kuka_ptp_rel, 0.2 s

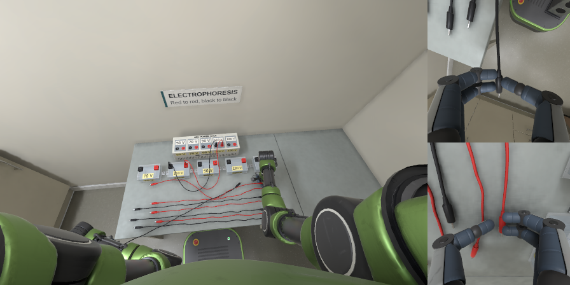R joints 14 6 71 -15 -112 -23, 401 -324 826, 2 0 -100, 99 15 2, 11, tips 0 -15 129, 12 14 129, -12 12 127. L joints 69 -16 105 -28 -109 -56, 133 462 892, 10 3 -99, -95 -29 -10, 6, tips 0 12 128, 12 -10 131, -12 -11 131. Torso joints 797. Base. Camera 100 -5 1790, 55 -5 -84, -9 -100 0

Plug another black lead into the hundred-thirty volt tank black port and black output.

R: PTP_REL {A1 -0.01, A2 -0.06, A3 0.11, A4 0.00, A5 -0.05, A6 0.00}
R: GRIP(22.5)
R: SET_index({index_x 0.0, index_y 1.0, index_z 0.2})
R: SET_middle({middle_x 0.0, middle_y 4.1, middle_z 2.0})
L: PTP_REL {A1 0.05, A2 0.01, A3 0.01, A4 -0.01, A5 0.01, A6 -0.06}
L: GRIP(0.0)
